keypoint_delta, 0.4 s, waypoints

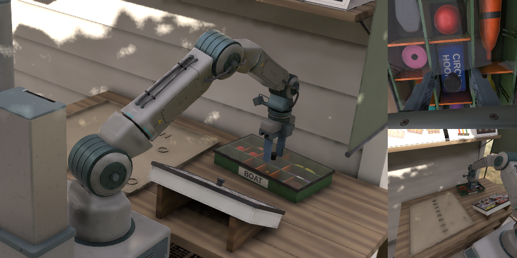R 295 831 1696, -1 100 0, 70 1 72, 50. Base. Camera 895, 3 41 91, 100 -7 0

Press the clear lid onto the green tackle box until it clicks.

R495450496 B500500500
